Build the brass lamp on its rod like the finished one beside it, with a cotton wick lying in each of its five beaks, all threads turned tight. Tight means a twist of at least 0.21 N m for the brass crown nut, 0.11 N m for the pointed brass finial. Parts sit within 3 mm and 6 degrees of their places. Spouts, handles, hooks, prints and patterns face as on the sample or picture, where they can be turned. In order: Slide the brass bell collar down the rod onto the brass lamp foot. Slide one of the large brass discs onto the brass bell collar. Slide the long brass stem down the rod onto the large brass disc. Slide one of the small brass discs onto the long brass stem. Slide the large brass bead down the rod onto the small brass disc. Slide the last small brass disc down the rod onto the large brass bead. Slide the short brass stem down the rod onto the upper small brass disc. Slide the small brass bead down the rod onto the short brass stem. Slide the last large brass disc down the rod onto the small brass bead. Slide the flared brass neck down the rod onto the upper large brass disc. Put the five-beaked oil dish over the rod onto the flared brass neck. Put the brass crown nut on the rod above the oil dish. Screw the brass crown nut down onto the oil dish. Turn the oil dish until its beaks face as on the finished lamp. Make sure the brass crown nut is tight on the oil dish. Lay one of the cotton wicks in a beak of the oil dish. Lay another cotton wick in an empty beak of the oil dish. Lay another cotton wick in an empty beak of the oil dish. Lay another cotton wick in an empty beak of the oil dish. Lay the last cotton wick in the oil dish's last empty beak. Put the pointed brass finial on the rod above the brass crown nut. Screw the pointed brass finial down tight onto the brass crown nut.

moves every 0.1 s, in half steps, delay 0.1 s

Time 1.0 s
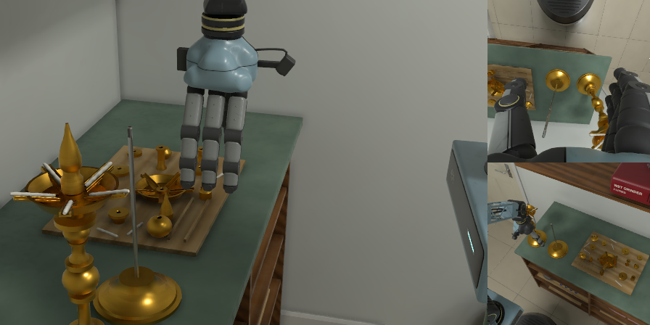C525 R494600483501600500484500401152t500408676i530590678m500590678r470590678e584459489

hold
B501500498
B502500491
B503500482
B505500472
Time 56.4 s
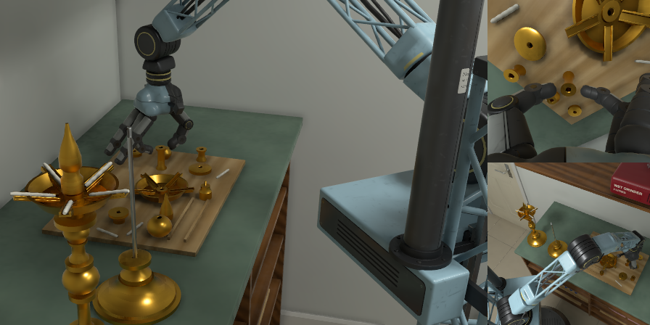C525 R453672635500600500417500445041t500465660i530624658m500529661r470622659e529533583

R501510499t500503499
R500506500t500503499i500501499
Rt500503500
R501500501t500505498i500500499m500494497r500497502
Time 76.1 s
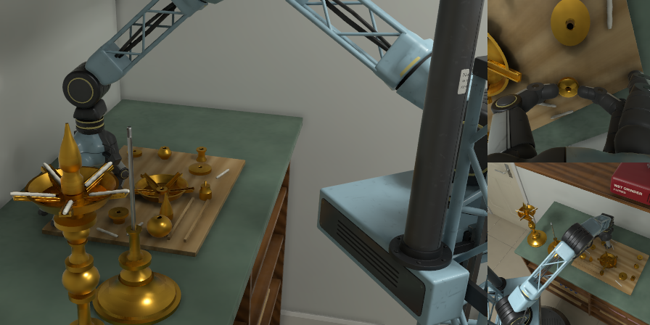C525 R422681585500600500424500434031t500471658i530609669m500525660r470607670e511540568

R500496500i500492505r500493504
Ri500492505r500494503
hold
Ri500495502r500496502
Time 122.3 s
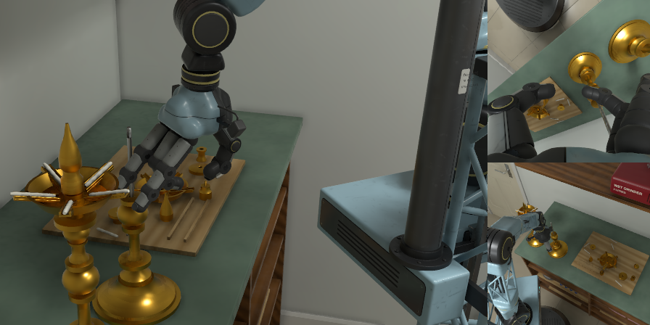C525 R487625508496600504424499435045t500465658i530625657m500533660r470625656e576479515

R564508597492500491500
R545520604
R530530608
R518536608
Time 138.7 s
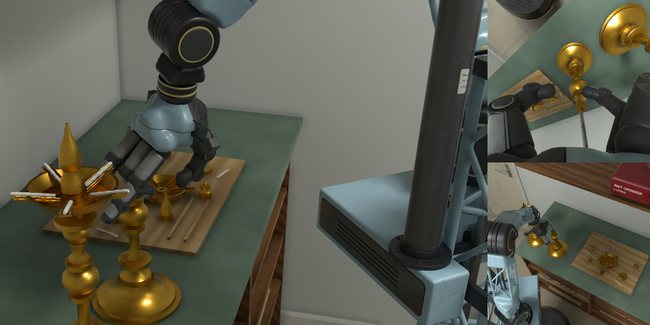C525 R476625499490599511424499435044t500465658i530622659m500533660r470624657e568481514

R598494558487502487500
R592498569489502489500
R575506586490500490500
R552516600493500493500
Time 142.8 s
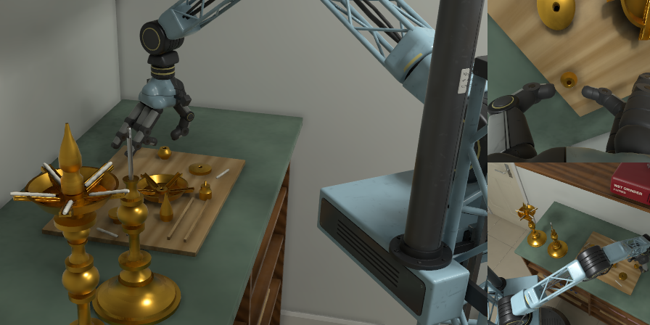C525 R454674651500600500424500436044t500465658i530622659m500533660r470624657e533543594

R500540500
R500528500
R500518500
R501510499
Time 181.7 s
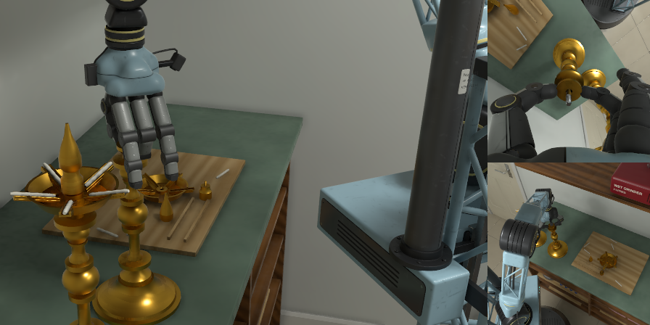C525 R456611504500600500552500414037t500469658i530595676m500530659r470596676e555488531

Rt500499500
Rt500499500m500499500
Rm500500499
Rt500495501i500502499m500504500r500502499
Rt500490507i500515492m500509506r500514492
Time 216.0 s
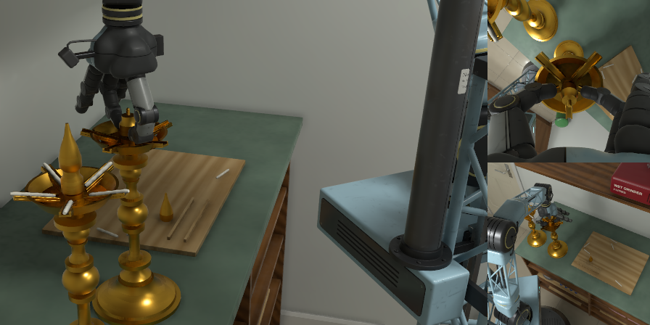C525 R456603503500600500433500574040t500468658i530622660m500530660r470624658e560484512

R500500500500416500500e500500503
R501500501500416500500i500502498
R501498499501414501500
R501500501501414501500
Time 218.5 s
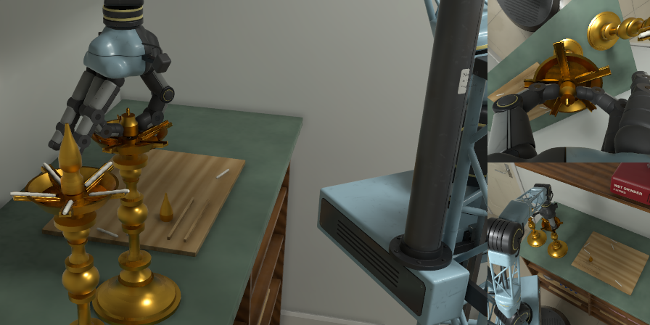C525 R456603503500600500422500437024t500474657i530613667m500521658r470610669e560484517

R499498499500566500500i500492505r500498501
R499498499500578500500i500494504r500497502
R499498499500584500500i500493504r500497502
R499498499500586500500i500495502r500496502
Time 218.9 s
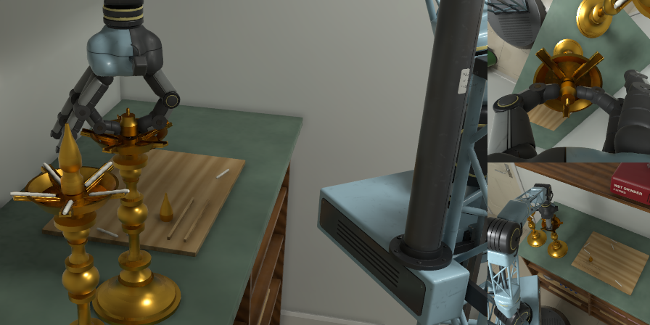C525 R456603503500600500402500482023t500474657i530605672m500521658r470607671e560484515

R500498497500588500500i500498501r500498501
R500498497500588500500i500498501
R500498497500586500500i500496502r500497501
R500498497500586500500i500497501
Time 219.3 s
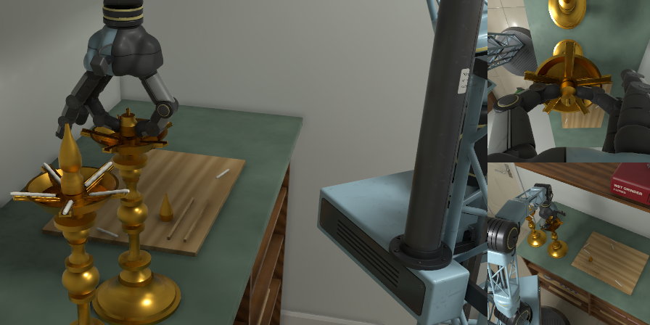C525 R456603504500600500410500544023t500475657i530600674m500521659r470604672e560484513

R500498497500586500500
R500498497500586500500i500498501r500495502
R500498497500586500500
R500498497499588501500i500497501r500495502
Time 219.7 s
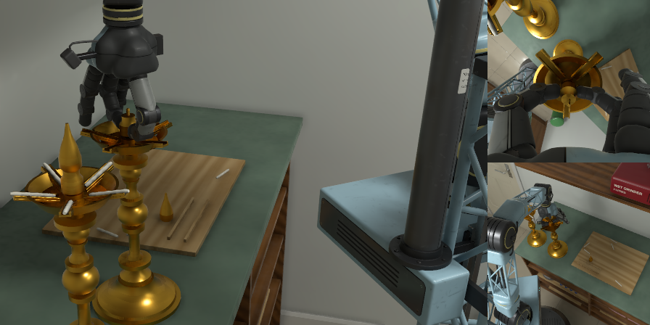C525 R456603504500600501454499589023t500475657i530597676m500522659r470599674e560483510

R500498497499588501500
R500498497499586499500
R499498496499586499500
R499498496500586500500
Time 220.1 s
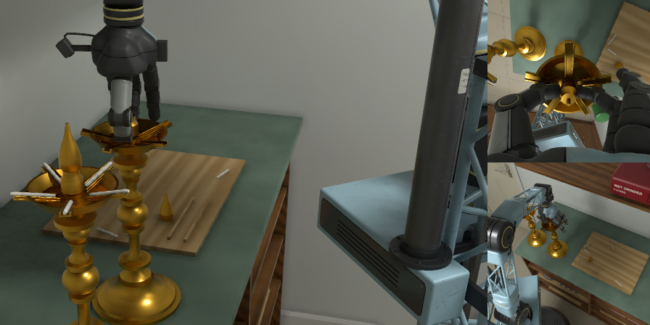C525 R456603504500600500516500599023t500475658i530594676m500522659r470595676e560483508

R499498496499586501500
R499498496499584501500
R500498497500578500500
R499498496500566500500
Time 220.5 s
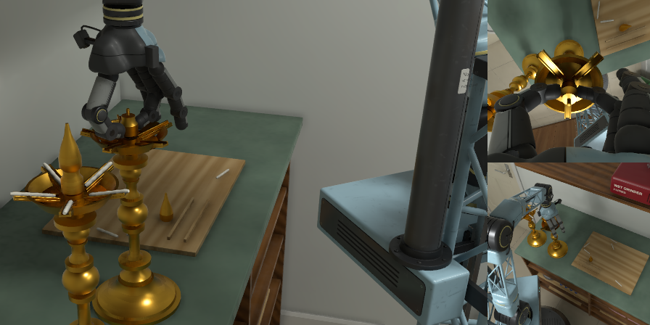C525 R456603504500600500570500571023t500476658i530594676m500523659r470595676e560483506

R499498496500548500500
R499498496499528501500
R499498496500512500500
hold
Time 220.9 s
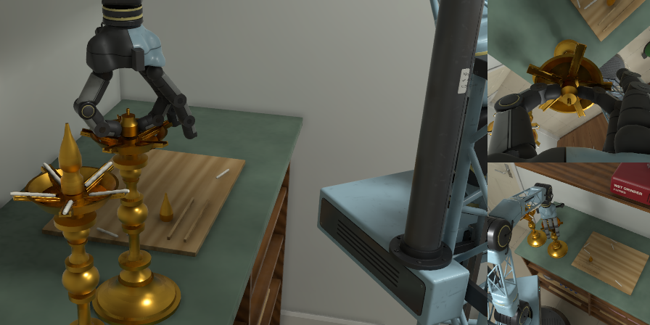C525 R456603504500600500588500547023t500476658i530594676m500523659r470595676e560483506

hold
Rt500510495m500482492
R499498496499498501500t500504498m500493497
R499498496499496501500t500499500m500499500
R500498497501494501500m500499500
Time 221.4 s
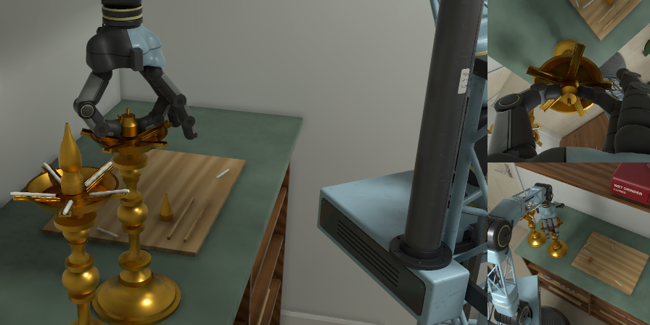C525 R456603504501600500589499546024t500476658i530594676m500523659r470595676e560483506

R500500497501486501500t500499500m500499500
R500500497500474500500t500499500m500500499
R500500500500454500500t500497500m500501499
R499502501500438500500t500492500i500509496m500505499r500508496
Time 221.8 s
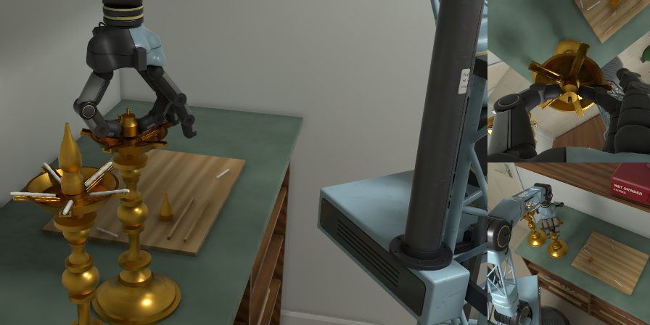C525 R456603503500600500583500556028t500475658i530594676m500526660r470595676e561483506

R500500500500424500500t500493500i500517491m500505500r500516491
R500500500500418500500t500495500i500517491m500505500r500517490
R500500500500416500500i500516489m500501500r500516490
R501500501500416500500i500514489m500500501r500512491
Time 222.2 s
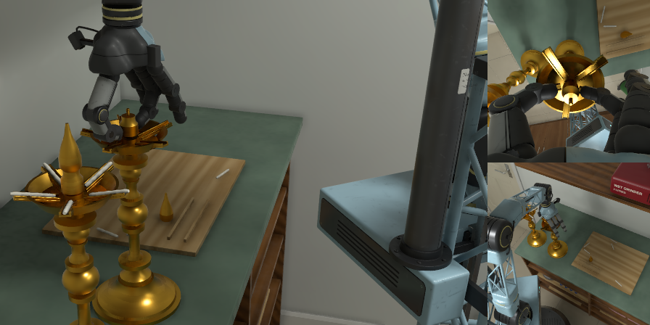C525 R456603503500600500544500590039t500468657i530608669m500531659r470608669e560483508

R501500501500414500500i500512491m500499501r500510493
R503498500500414500500r500508494
R500498500500416500500i500504497
R500500500500416500500
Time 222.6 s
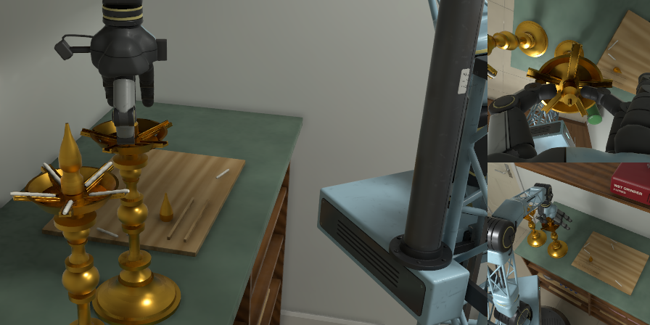C525 R456603503500600500474500597040t500467657i530624658m500531660r470624658e560483511

R500500500500416500500
R501500501500416500500
R503498500500414500500e500500503
R501500501500414500500
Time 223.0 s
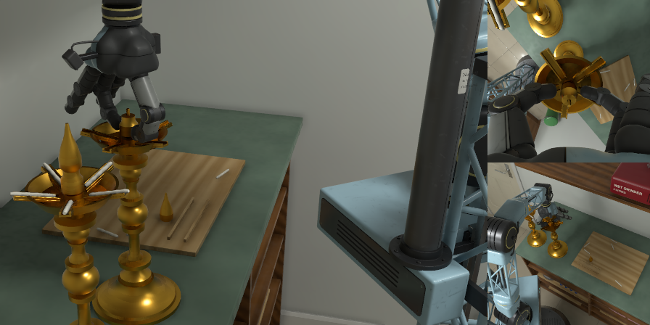C525 R456603503500600500422500563040t500467658i530625657m500530660r470625657e560484513

R501500499501416501500
R500500500501416501500
R500498500500416500500
R500498500501416499500
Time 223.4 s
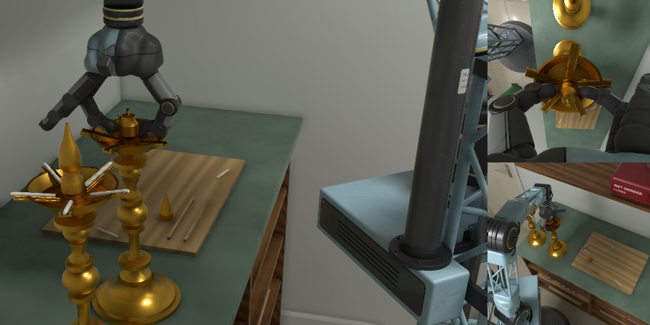C525 R456603503500600500400500505040t500467658i530625657m500530660r470625657e560484514

R501500501501416499500
R501500501500422500500
R500500500500432500500
R500500500500450500500
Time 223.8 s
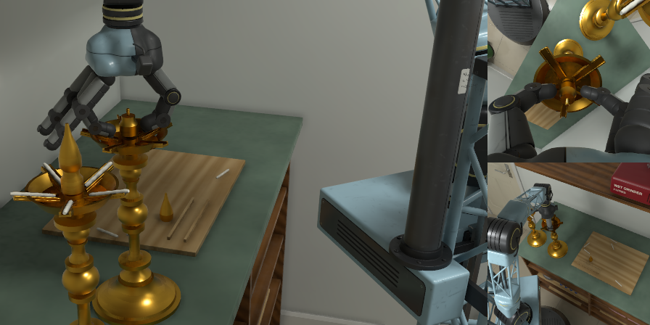C525 R456603503500600500415500448040t500467658i530625657m500530660r470625657e560484517

R500500500500470500500
R500500500500486500500
hold
hold
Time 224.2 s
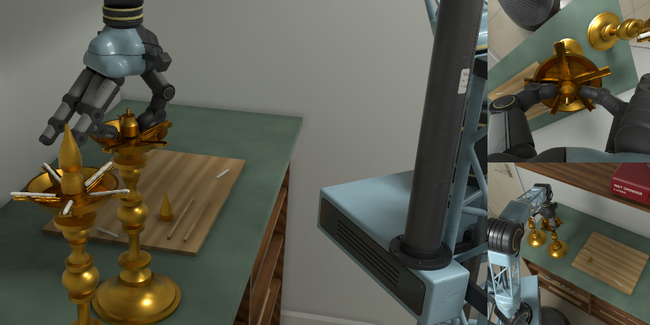C525 R456603503500600500427500431040t500467658i530625657m500530660r470625657e560484518

hold
R501500501t500503500m500497500
Rt500506500m500494500
Rt500509500m500491500
Rt500511500m500490500
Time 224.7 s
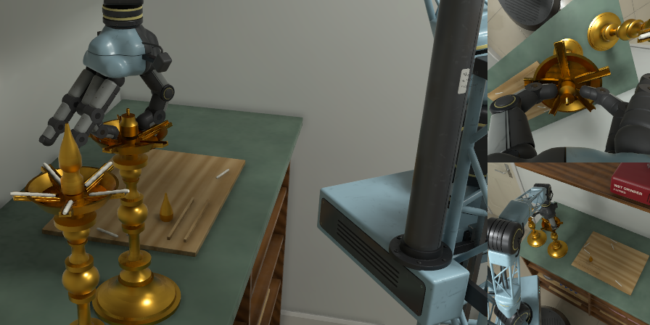C525 R456603503500600500427500432033t500471658i530625657m500527660r470625657e560484518

Rt500500499i500499501m500497498
Rt500503497i500496503m500492495r500496503
Rt500508494i500493506m500484489r500493506
Rt500511494i500492506m500482490r500492506
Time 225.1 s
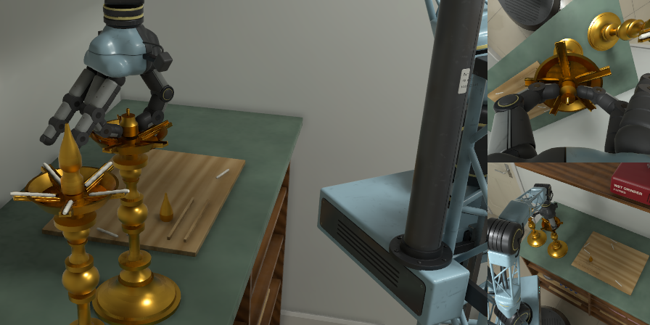C525 R456603503500600500427500432026t500473657i530622659m500522659r470622659e560484518

R500498500500504500500t500515494i500492506m500480491r500492506
R500498500500514500500i500492506r500492506
R500498500500528500500i500492505r500492505
R501498499500548500500i500492505m500480490r500492505
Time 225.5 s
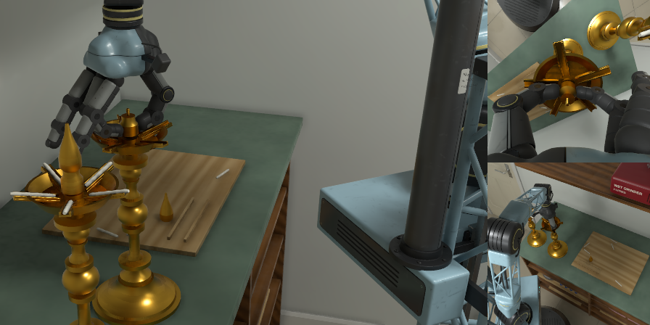C525 R456603503500600500422500437023t500474657i530613667m500521659r470613667e560484517

R500498497500566500500i500492505r500492505
R499498499500578500500i500492505r500492505
R500498497500584500500i500492505r500492505
R500498497500586500500
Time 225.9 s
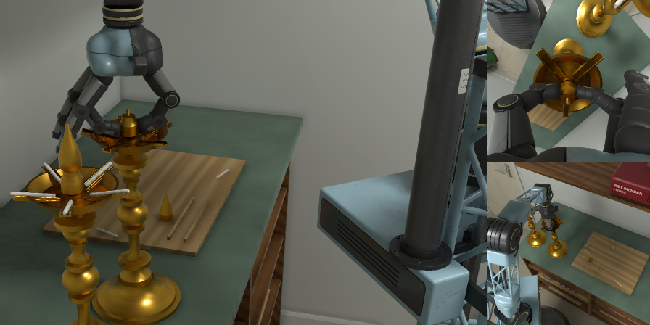C525 R456603504500600500402500482023t500474657i530603673m500521659r470603673e560484515

R500498497500586500500
R500498497500588500500
R500498497500588500500
R500498497500586500500
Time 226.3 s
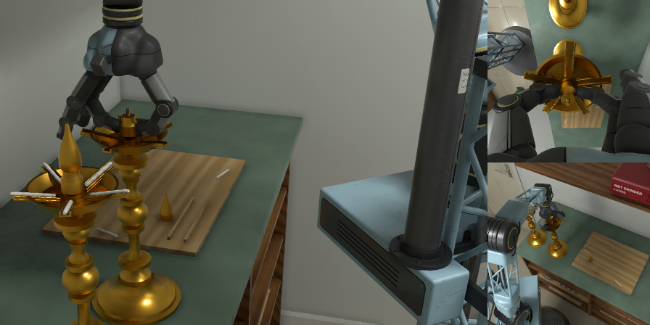C525 R456603504500600500410500544023t500474657i530599675m500521659r470599675e560484513

R500498497500586500500
R500498497500586500500
R499498496500586500500
R499498496500588500500
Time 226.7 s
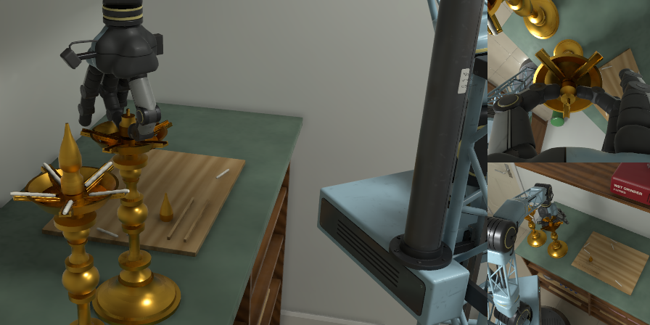C525 R456603504500600500454500589023t500475657i530599675m500521659r470599675e560483510

R499498496500588500500
R499498496500586500500
R499498496500586500500
R499498496499586501500
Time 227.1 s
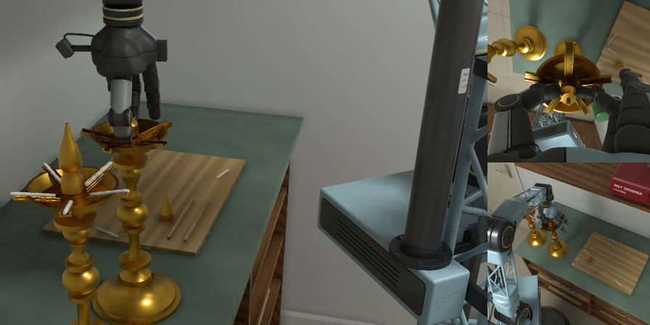C525 R456603504500600500516500599023t500475657i530599675m500522659r470599675e560483508

R499498496499586501500
R499498496500584500500
R499498496500578500500
R499498496500566500500
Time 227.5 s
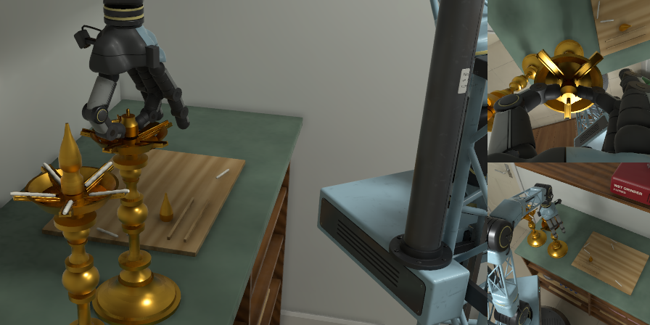C525 R456603504500600500571500571023t500476657i530599675m500522660r470599675e560483506

R497498497500548500500
R497498497500528500500
hold
hold
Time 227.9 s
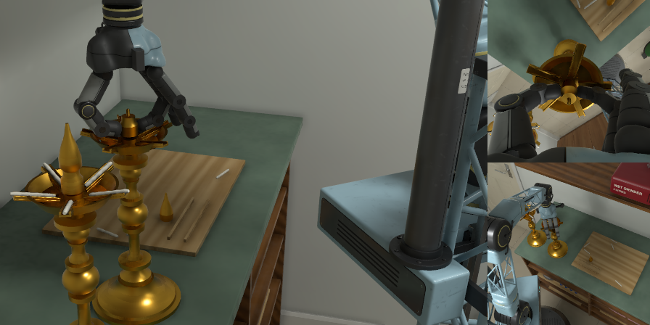C525 R456603504501600500589499546023t500476657i530599675m500522660r470599675e560483506

Rt500509495m500483492
Rt500504498m500493497
R499498496500498500500t500499500m500499500
R499498496500494500500m500499500
R499500499500486500500t500499500m500499500
R500500500500474500500t500499500m500499499
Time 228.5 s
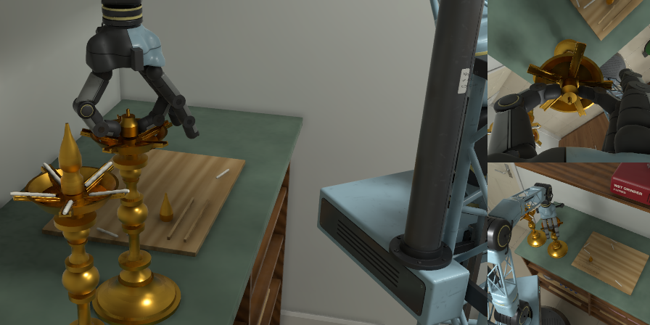C525 R456603503501600500587499549027t500475658i530599675m500525661r470599675e560483506

R500500500500454500500t500497500m500500499
R500500500500436500500t500493500i500507496m500504499r500507496
R500500500500424500500i500515491m500505499r500515491
R499500501500418500500i500520487m500505499r500520487
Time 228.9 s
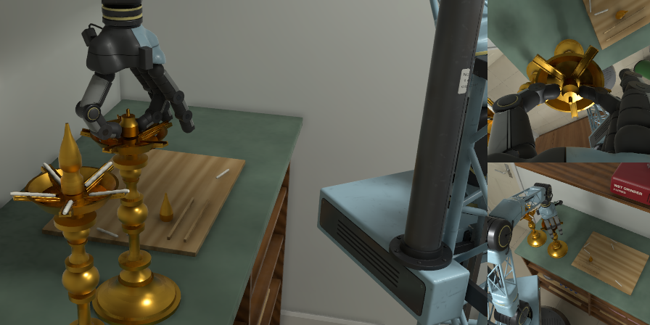C525 R456603503500600500563499577033t500471657i530602674m500528660r470602674e560483507

R500500500500416500500i500517487m500502500r500517487
R501500501500414500500i500510492r500510492
R503500500500414500500i500505496r500505496
R501498501500416500500i500506494r500503497
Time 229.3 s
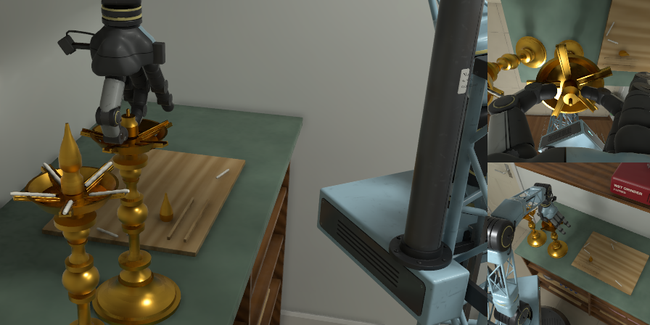C525 R456603503500600500505500600040t500468657i530618663m500531660r470618663e560483509

R500498500500416500500i500505496m500499500r500505496
R500500500500414500500i500504497r500504496
R500500500500414500500
R501500501500416500500e500500503
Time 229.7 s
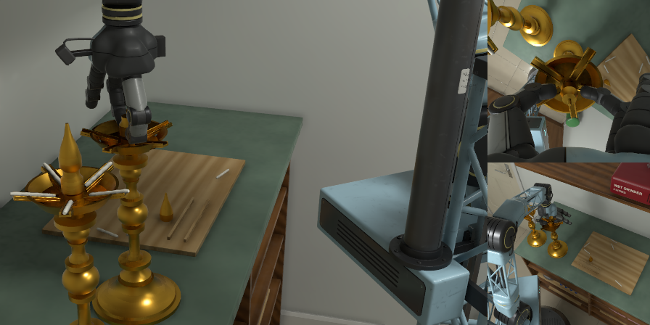C525 R456603503500600500445500584039t500467657i530625657m500530660r470623658e560484512

R500500500500416500500
R501500499500416500500
R501498501500416500500
R501498501500416500500i500502498
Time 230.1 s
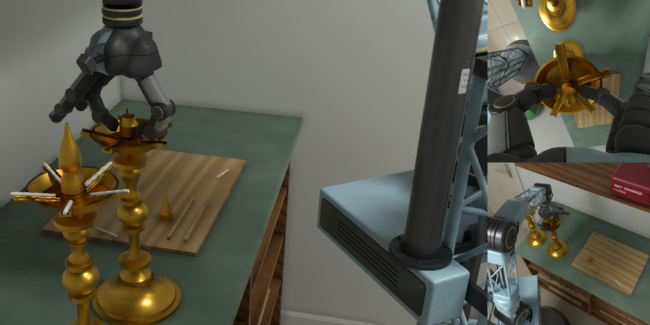C525 R456603503500600500406500535039t500467657i530623658m500530660r470624657e560484513

R500500500500414500500
R500500500500414500500
R500500500500418500500
R501500501500424500500
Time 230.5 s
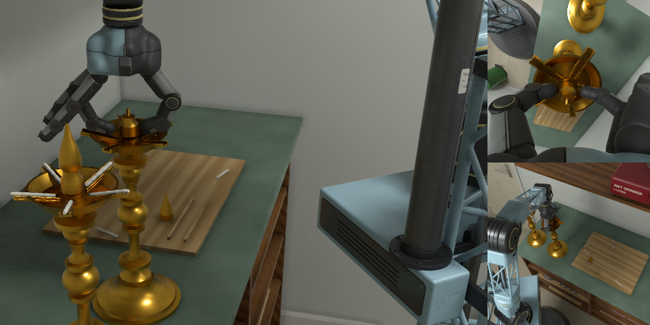C525 R456603503500600500404500473039t500467657i530623659m500530660r470625657e560484516

R500500500501432499500
R500500500501450499500
R500500500500470500500
R501500501500486500500
